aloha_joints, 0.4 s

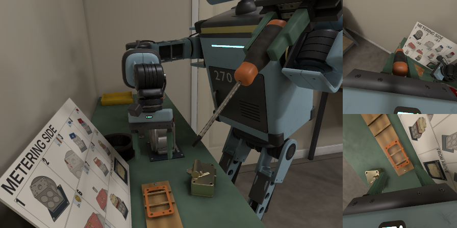R joints 104 3 -95 78 -94 72 24, 493 95 969, 9 21 -97, 80 -60 -5, 78. L joints 136 80 -84 129 -100 83 50, 443 364 1253, 73 0 -68, 1 -100 0, 29. Torso joints 477. Base. Camera 719 565 1276, -49 -80 -35, -85 53 -3
[2.381, 1.402, -1.471, 2.258, -1.743, 1.448, 0.869, 0.26, 1.823, 0.046, -1.656, 1.365, -1.632, 1.253, 0.412, 0.71, 0.477, 0.000, 0.000, 0.000]

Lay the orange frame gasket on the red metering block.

[2.381, 1.403, -1.471, 2.259, -1.744, 1.447, 0.869, 0.10, 1.740, -0.001, -1.676, 1.255, -1.680, 1.127, 0.070, 0.71, 0.477, 0.000, 0.000, 0.000]
